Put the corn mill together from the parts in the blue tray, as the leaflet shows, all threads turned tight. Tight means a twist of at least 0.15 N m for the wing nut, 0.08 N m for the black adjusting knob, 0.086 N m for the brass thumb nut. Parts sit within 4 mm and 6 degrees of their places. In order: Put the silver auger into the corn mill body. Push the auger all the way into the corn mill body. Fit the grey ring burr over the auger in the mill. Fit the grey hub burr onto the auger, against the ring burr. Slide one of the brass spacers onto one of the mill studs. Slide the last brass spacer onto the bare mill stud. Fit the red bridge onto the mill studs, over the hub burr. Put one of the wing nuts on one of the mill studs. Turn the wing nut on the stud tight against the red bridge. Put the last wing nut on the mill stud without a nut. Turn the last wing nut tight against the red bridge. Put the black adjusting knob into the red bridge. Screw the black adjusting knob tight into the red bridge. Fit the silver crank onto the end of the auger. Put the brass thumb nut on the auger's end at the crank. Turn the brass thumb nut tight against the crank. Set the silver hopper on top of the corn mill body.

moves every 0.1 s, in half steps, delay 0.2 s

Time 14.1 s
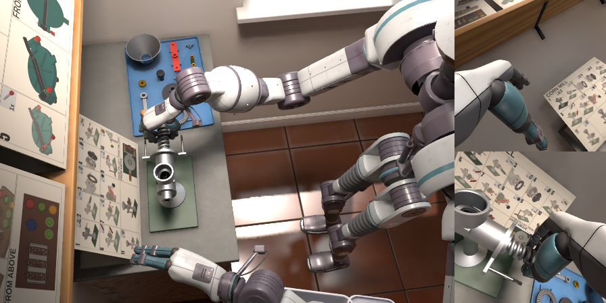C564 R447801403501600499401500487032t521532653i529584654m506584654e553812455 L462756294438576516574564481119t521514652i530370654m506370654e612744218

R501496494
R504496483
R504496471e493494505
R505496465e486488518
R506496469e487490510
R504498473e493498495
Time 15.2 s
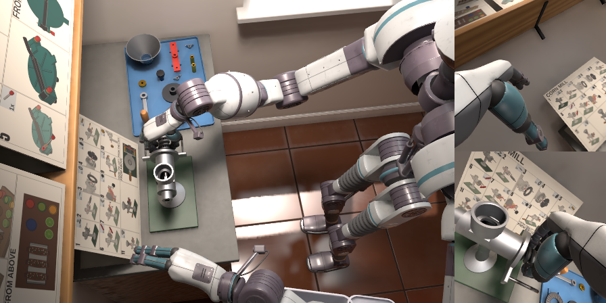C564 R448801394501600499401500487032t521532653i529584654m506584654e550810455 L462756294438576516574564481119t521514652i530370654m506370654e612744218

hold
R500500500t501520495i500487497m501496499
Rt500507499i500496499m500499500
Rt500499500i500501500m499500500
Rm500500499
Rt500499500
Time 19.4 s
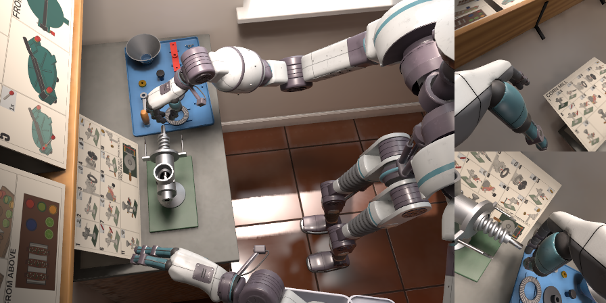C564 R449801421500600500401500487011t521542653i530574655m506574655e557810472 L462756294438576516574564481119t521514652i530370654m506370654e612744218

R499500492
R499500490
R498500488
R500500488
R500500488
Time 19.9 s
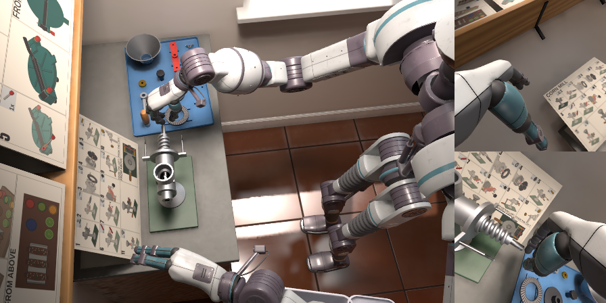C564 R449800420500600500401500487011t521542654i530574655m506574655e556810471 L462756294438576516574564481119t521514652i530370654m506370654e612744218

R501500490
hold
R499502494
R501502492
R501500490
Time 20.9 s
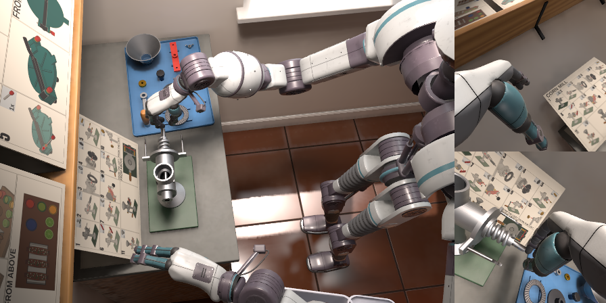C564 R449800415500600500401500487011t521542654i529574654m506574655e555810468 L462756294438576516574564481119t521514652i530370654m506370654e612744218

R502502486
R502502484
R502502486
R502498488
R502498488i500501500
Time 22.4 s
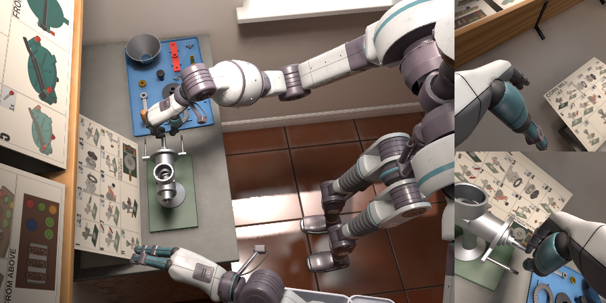C564 R450801406500600500401500487012t521542654i530574654m506574655e554811463 L462756294438576516574564481119t521514652i530370654m506370654e612744218

R502500488
R502500486
R500500486
R500500488
R502500488i500500501
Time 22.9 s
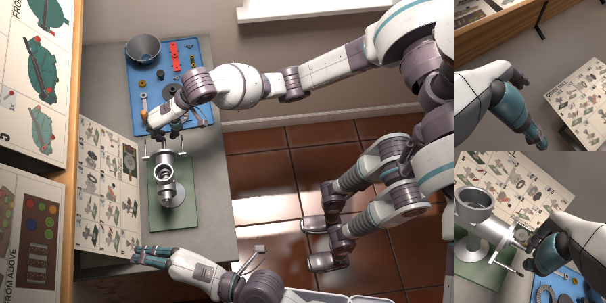C564 R451801403500600500401500487012t521542654i530574654m506574655e554811461 L462756294438576516574564481119t521514652i530370654m506370654e612744218

R502500488
R502500488
R502500488
R503500490
R501500492
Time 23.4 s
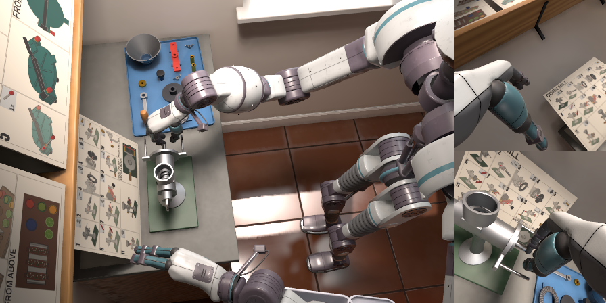C564 R451800400500600500401500487012t521542654i530574655m506574655e553811459 L462756294438576516574564481119t521514652i530370654m506370654e612744218

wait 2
R501502496i501500500
Ri501500499
hold
R500500502t500496500i500504500m500504500
R499498510502500500500t500495500i500507500m500505500
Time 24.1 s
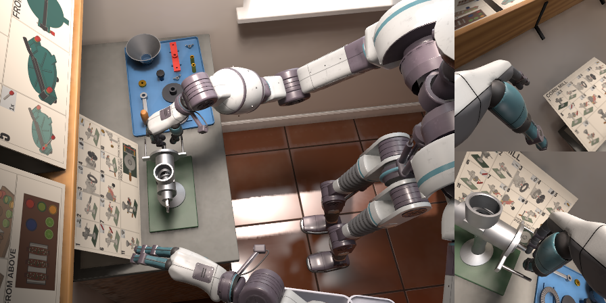C564 R451801400500600500401500487012t521542654i530574654m506574655e553811459 L462756294438576516574564481119t521514652i530370654m506370654e612744218

R499500522505500503500i500507500
R499502536507500507500i500503500
R500510553512500510500i500500501
R499516563514500514500
R502530572514500514500i500499500
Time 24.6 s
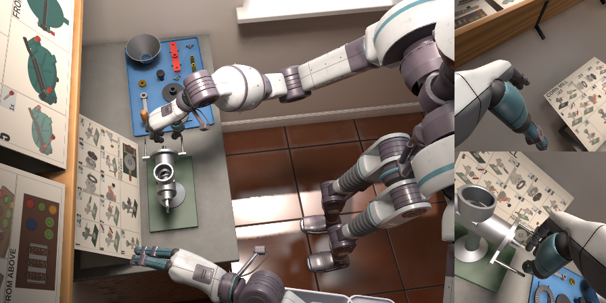C564 R450801407495600505401496487022t521537654i530581655m506579655e555811464 L462756294438576516574564481119t521514652i530370654m506370654e612744218

R503540576512500512500
R502546583507498507500
R501548587500496502500
R501548587493496493500
R500550583488496488500
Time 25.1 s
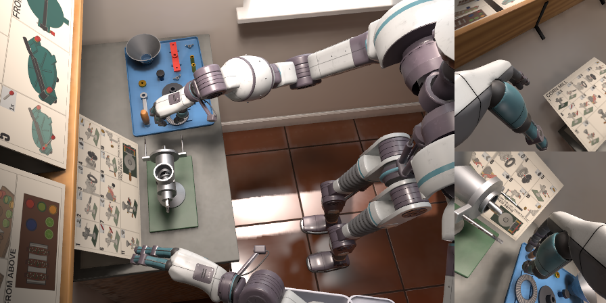C564 R450812430487598512402489485021t521537654i530580655m506579655e568813481 L462756294438576516574565481119t521514652i530370654m506370654e612744218

R499550575488494486500
R497550565488494486500
R500542553488496488500
R500532538491498491500
R500524526
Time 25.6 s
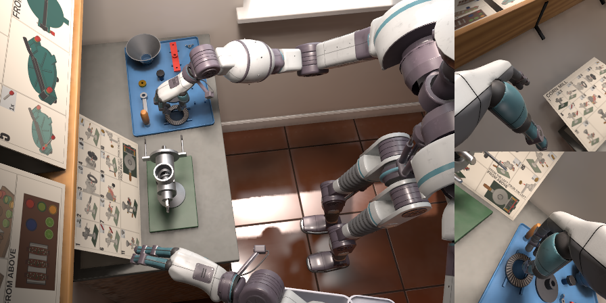C564 R451824446498600502402499481021t521537654i530580655m506579655e575812491 L462756294438576516574564481119t521514652i530370654m506370654e612744218

R500516516
R501508508
hold
hold
hold
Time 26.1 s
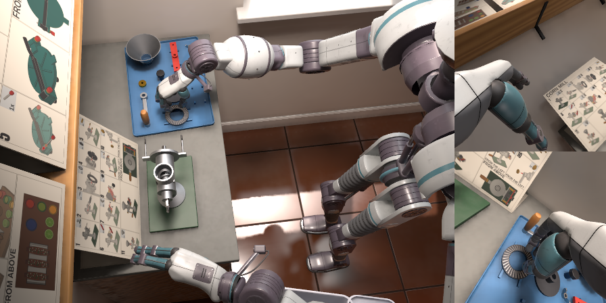C564 R451827450500600500402500481021t521537654i530580655m506579655e576812493 L462756294438576516574564481119t521514652i530370654m506370654e612744218

Rt500494501i499507502m500496497
Rt500479502i497524503m501482482
Rt500463501i494537501m502478462
Rt501461498i494535497m502483451
Rt501473497i495525495m502494461
Rt500484496m501500481
Rt500493498m500500492
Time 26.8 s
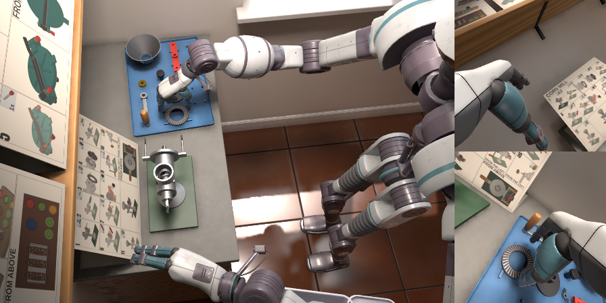C564 R451827450500600500402500481070t521497654i523620656m508554606e576812493 L462756294438576516574564481119t521514652i530370654m506370654e612744218

hold
Rt500506501i499498500
R500504498t500510501i500495501
R499510496t500509501i500495501
R501518494t500506500i500498499
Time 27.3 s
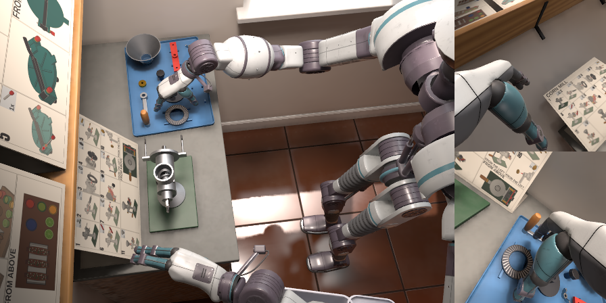C564 R451827449500600500402500481074t522493653i522621655m508554593e576812493 L462756294438576516574564481119t521514652i530370654m506370654e612744218

R501524492t500506500i500502498
R501528492t500506500
R501528496t500506500
R502526498t500506500i500498499
R502524500t500506500i500494500
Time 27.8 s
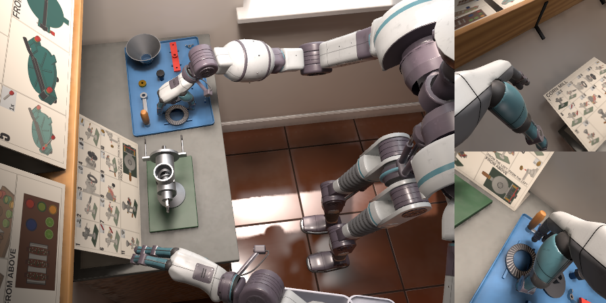C564 R451833448500600500402500481063t522502653i522618655m508554593e578814491 L462756294438576516574564481119t521514652i530370654m506370654e612744218

R500518500t500505500i500493500
R500512500t499500500i500493500
Rt500499500i500494500
Rt500507501i500494501
Rt501515500i501488501m501500496
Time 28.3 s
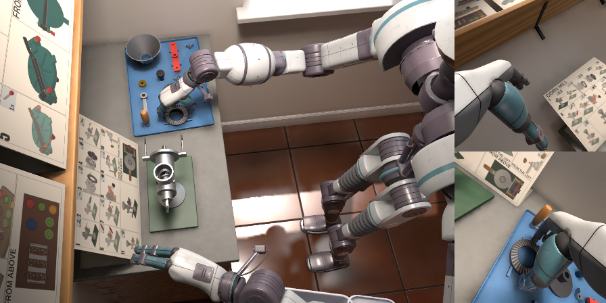C564 R451837448500600500402500481056t521506653i522611654m508554593e579814491 L462756294438576516574564481119t521514652i530370654m506370654e612744218

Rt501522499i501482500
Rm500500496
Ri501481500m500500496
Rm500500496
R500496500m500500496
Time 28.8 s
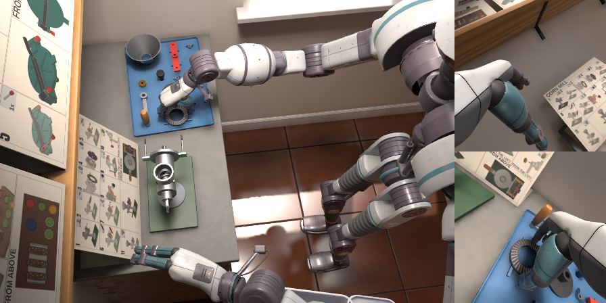C564 R451837448500600500402500481052t521509653i521610654m509554588e580814491 L462756294438576516574564481119t521514652i530370654m506370654e612744218

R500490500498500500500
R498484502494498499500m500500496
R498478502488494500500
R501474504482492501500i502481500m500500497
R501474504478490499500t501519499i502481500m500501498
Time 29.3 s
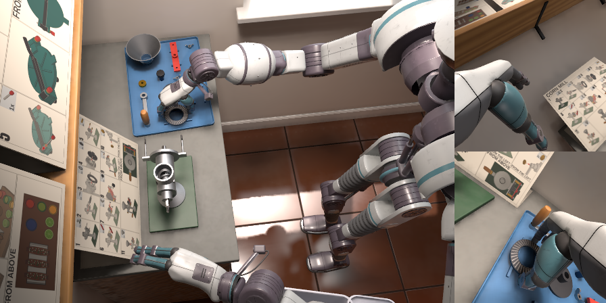C564 R451835448500600496402499479049t521511653i521608655m509554581e579814492 L462756294438576516574565481119t521514652i530370654m506370654e612744218

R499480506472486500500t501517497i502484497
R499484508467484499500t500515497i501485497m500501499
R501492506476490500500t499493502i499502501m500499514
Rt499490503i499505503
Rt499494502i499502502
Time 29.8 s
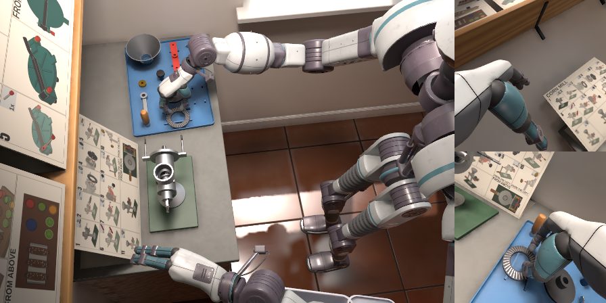C564 R451830448502597475405494470007t522539650i524579652m509555580e580812495 L462756294438576516574564481119t521514652i530370654m506370654e612744218

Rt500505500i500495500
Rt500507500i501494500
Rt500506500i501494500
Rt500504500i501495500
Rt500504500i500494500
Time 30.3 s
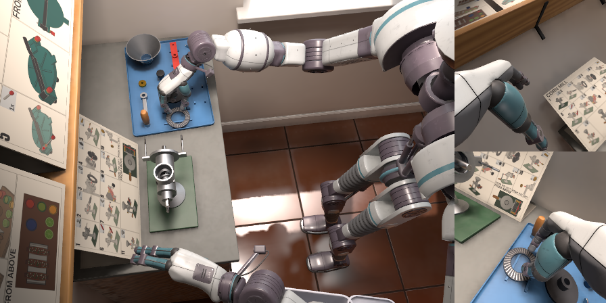C564 R451829448502596473405493469011t521536653i523580655m509554593e580813494 L462756294438576516574564481119t521514652i530370654m506370654e612744218

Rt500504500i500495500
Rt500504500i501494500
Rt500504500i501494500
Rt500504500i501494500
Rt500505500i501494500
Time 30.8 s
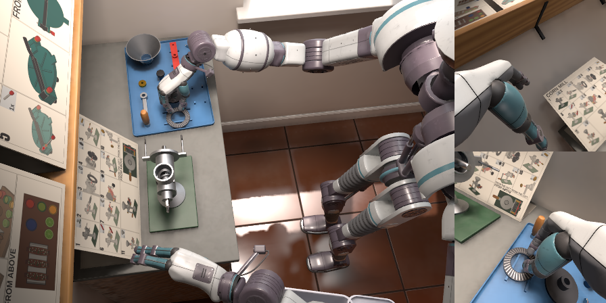C564 R451829448502596473405493469002t522541653i524572655m509554593e580813494 L462756294438576516574564481119t521514652i530370654m506370654e612744218

Rt500502500i500497500
R500498500502500500500t500497500i499508500
R502498498506502501500t500493500i498514500
R503496493514506500500t500490500i499514499
R506496489522510499500t500489500i499512499
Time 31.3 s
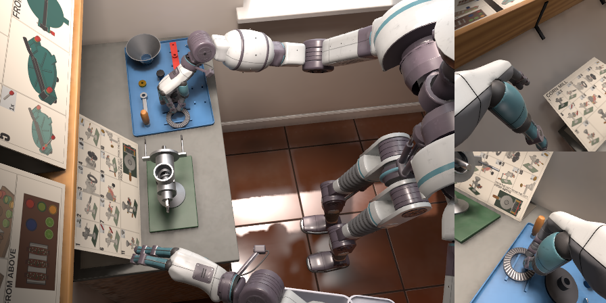C564 R451829448502596474405493469000t522543653i524570656m509554593e580813495 L462756294438576516574564481119t521514652i530370654m506370654e612744218

R506494487526512500500t500489500i499510499
R504494489528514500500t500489500i498511500
R504496489524512500500t500489500i498511500
R503496492518508499500t500489500i499511500
Rt500489500i500510500
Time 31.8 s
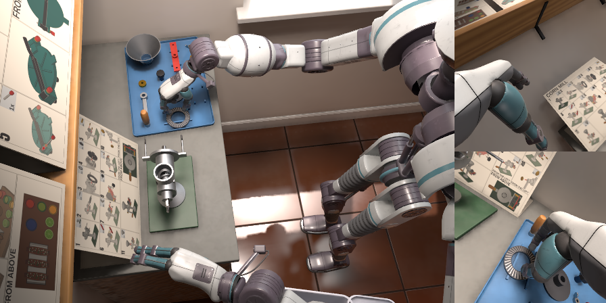C564 R452828446500600496402499479028t521525653i522592655m509554593e578812493 L462756294438576516574564481119t521514652i530370654m506370654e612744218

R500498500504500499500t500489500i500510500
Rt500489500i500511500
Rt500489500i500511500
Rt500489500i500511500
Rt500489500i500510500
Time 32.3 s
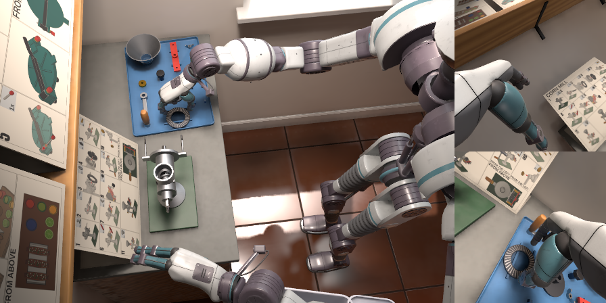C564 R453828446500600500402500481051t521509653i521608655m509554593e577812493 L462756294438576516574564481119t521514652i530370654m506370654e612744218

Rt500489500i500507501
Rt500489499i500510499
Rt500490499i500509498
Ri500507498
hold
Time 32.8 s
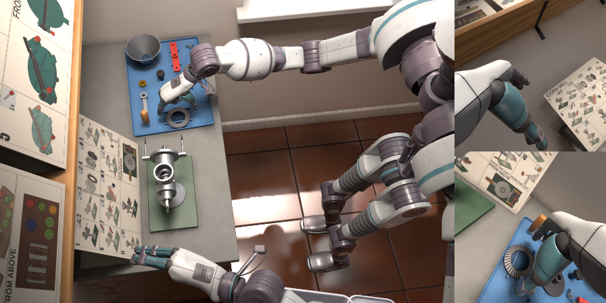C564 R453828446500600500402500481081t521489653i521626654m509554593e577812493 L462756294438576516574564481119t521514652i530370654m506370654e612744218

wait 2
Rt500504501
R500506498t500508501i500496501
R499514496t500508501
R499524494t500506500i500497501
R499530494t500505500i500496501
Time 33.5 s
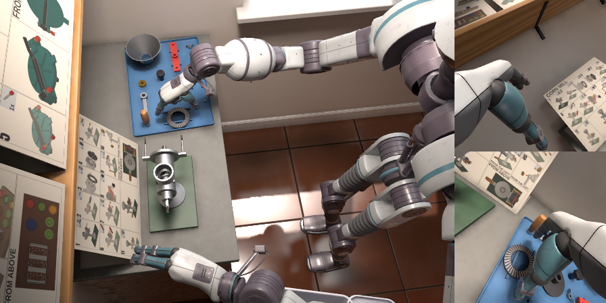C564 R453829445500600500402500481075t522494653i521626654m509554593e577812492 L462756294438576516574564481119t521514652i530370654m506370654e612744218

R499534496t500505500i500492501
R502532498t500506500i500494500
R502524500t500506500i500496500
R500514500t500506500i500496500
R500506500t500506500i500495500
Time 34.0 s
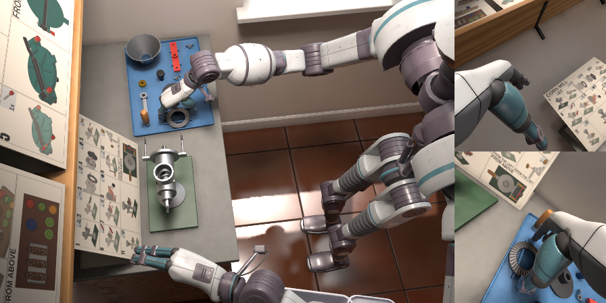C564 R452836445501600500402501481064t522502653i521618655m509554593e579814491 L462756294438576516574564481119t521514652i530370654m506370654e612744218

R500502500500502500500t500505500i500496500
Rt499500500i500496500
Rt500501500i500499500
Rt500507500i500494500m500500498
Rt501515500i501487501m500499496
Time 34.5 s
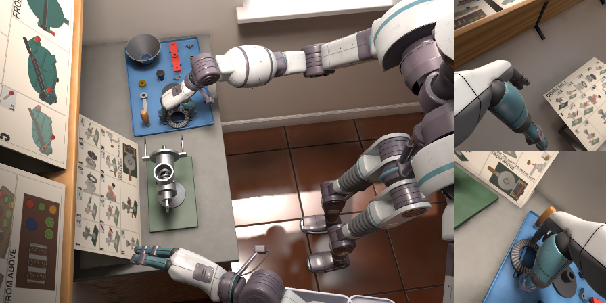C564 R452837445500600500402500482055t521507653i521612655m509554593e580814491 L462756294438576516574564481119t521514652i530370654m506370654e612744218

Rt501519500i501482501
Rm500500496
Rt501519499i501481500m500500496
Rm500500496
Rm500500496
Rm500500496
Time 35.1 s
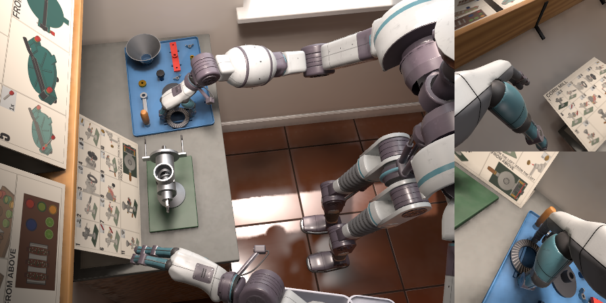C564 R452837445500600500402500482052t521509653i521611655m509554587e580814491 L462756294438576516574564481119t521514652i530370654m506370654e612744218

hold
Rm500500496
R500496500
R500488500498498500500
R500482500494496501500m500502499
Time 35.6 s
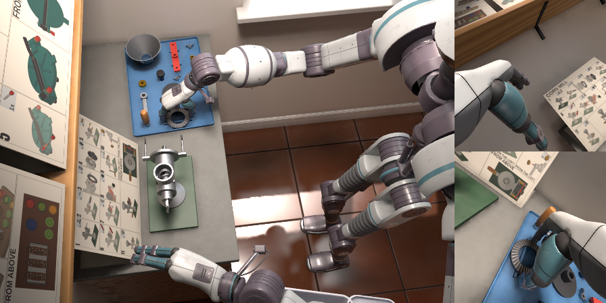C564 R453837445501600500402501482052t522509653i521611655m509554580e580814491 L462756294438576516574564481119t521514652i530370654m506370654e612744218

R498478502488494500500
R501476504482492499500
R499472506476490500500
R499478506470488500500
R499482506467486499500
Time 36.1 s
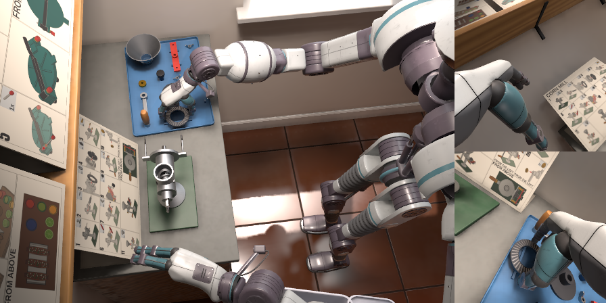C564 R452832445501599488403498475053t522509653i521611655m509556579e580813493 L462756294438576516574565481119t521514652i530370654m506370654e612744218

R499486506465484499500
R499484506464484499500
R499486504465484497500
R496484503465484495500
R494482499466484491500
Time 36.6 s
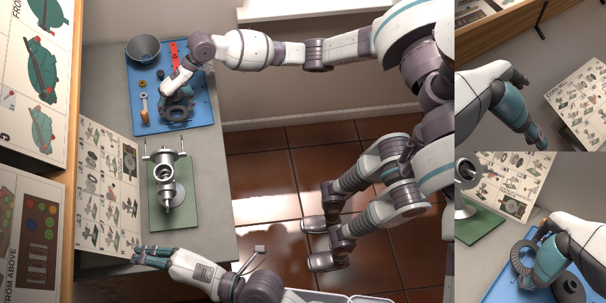C564 R452827445506591459407490464053t521509653i521611655m509556579e580812495 L462756294438576516574564481119t521514652i530370654m506370654e612744218

R493480495468486488500
R493476491469486484500
R492474489471488480500
R492472487474490475500
R492472485476492473500
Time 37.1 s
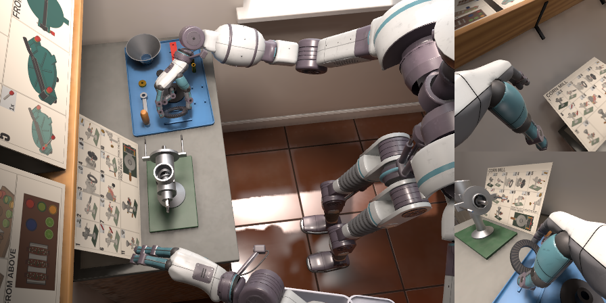C564 R452822443520576438411488455053t521509653i521611655m509556579e571810491 L462756294438576516574564481119t521514652i530370654m506370654e612744218

R491470481478496471500
R491470479481498468500
R491472477483502468500
R491476477485504468500
R492482473487508468500
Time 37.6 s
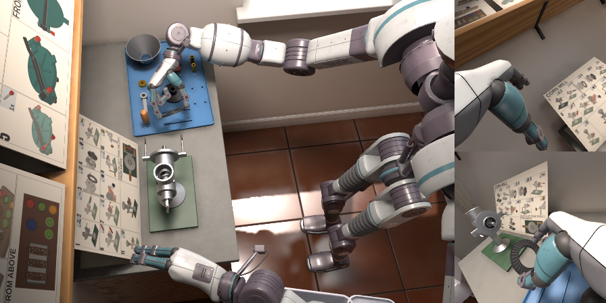C564 R450812437542552425412503453053t521509653i521611655m509556579e560806487 L462756294438576516574564481119t521514652i530370654m506370654e612744218

R492484473489512467500
R492486471491514467500
R494486471491516467500
R493486469493518467500
R496490470493518467500
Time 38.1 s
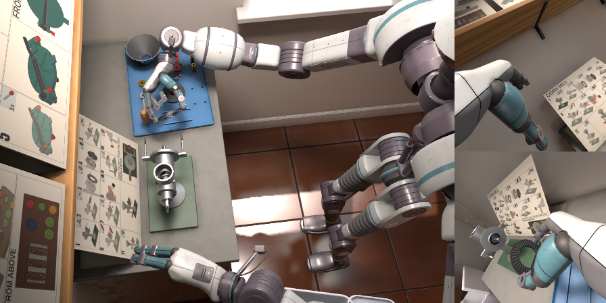C564 R448808430547532418412523459053t521509653i521611655m509556579e558806482 L462756294438576516574564481119t521514652i530370654m506370654e612744218

R494488471493518469500
R496488472494520471500
R496488472494522471500
R500490472494524471500
R500490470494524471500t500519499
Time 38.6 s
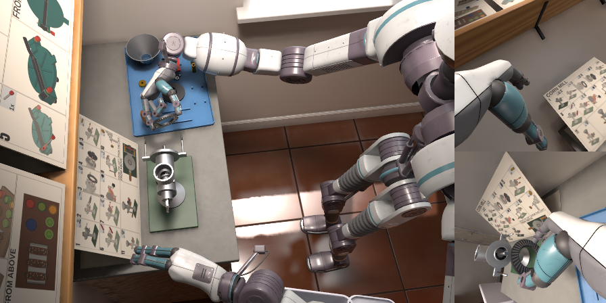C564 R446804421537513408417549474053t521509653i521611655m509556579e561810480 L462756294438576516574564481119t521514652i530370654m506370654e612744218

R504492469494524473500
R505496465495522477500e523522478
R506498461497518480500e523522474
R507498452498514484500
R509500450498510488500
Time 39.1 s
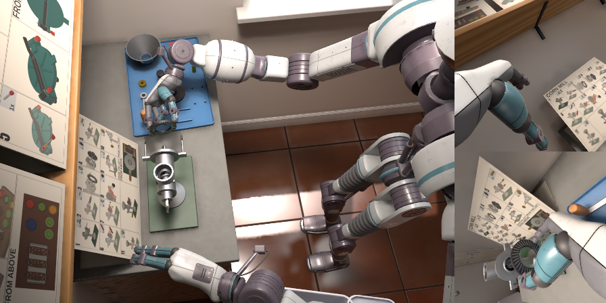C564 R446802413521502402426565486053t519510653i521611655m509556579e567815475 L462756294438576516574564481119t521514652i530370654m506370654e612744218

R509500452497506494500
R506500459
R504498471t503518499
R501498482500500500500
R501500492
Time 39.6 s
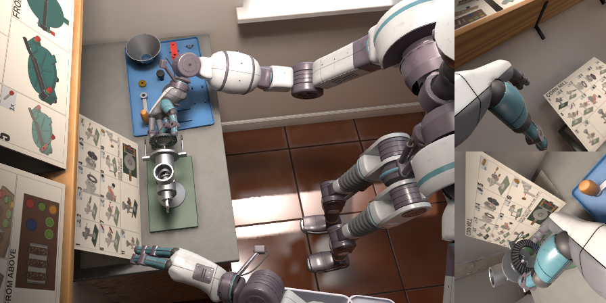C564 R448802401514500401430570489053t519510653i521611655m509556579e569818470 L462756294438576516574564481119t521514652i530370654m506370654e612744218

R501500496
hold
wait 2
R500498498
R501498496
R503500492500502498500
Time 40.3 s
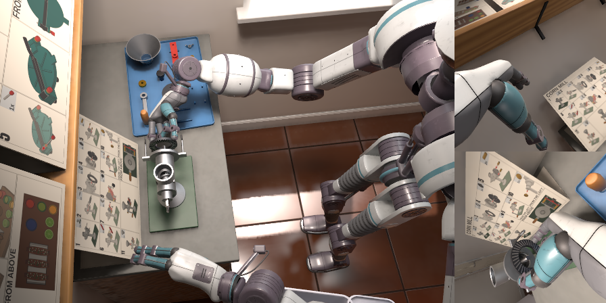C564 R448802400514500401430570490053t520510653i521611655m509556579e569818469 L462756294438576516574564481119t521514652i530370654m506370654e612744218

R504500489498504498500
R504500489
R503500490498502500500
R502500488498502500500
R502500488
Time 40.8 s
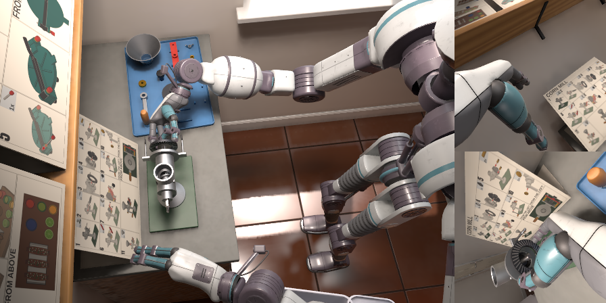C564 R449802397513499401430571490053t520510653i521611655m509556579e571820467 L462756294438576516574564481119t521514652i530370654m506370654e612744218

R502500488500502500500
R502498488
R504500487
R503498490
R501500490
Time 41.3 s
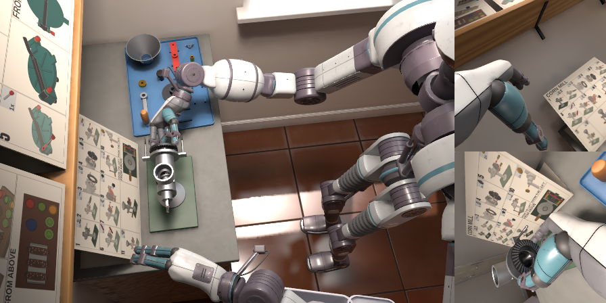C564 R449802394511498401430571491053t520510653i521611655m509556579e572821466 L462756294438576516574564481119t521514652i530370654m506370654e612744218

R501498490
R502500488
R502500488
R501500492
R501498492
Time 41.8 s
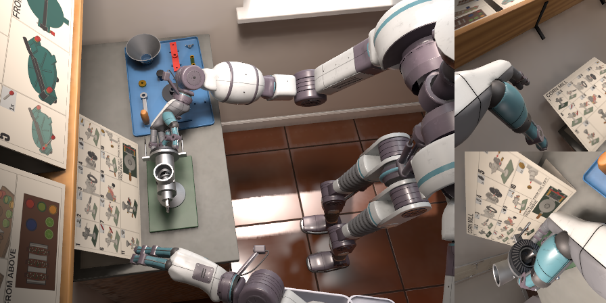C564 R449802391511498401430571491053t520510653i521611655m509556579e572821464 L462756294438576516574564481119t521514652i530370654m506370654e612744218

hold
R500500500
hold
hold
hold
